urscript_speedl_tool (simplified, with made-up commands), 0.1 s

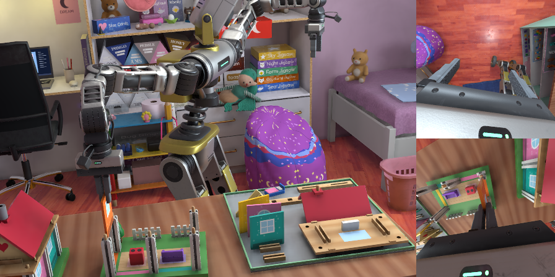R -298 593 1144, 0 100 -2, -100 0 -4, 5. L 422 457 2093, 0 100 0, -37 0 -93, 110. Base. Camera 1608, -2 36 93, 100 6 0

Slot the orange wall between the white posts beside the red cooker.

right: speedl(in_tool([0.011, 0.001, 0.031, -0.02, -0.06, 0.00]), a=5)
right: rq_move(254)
left: speedl(in_tool([0.000, 0.000, 0.000, 0.00, 0.00, 0.00]), a=5)
left: rq_move(0)
set_base([0.000, 0.000, 0.00])
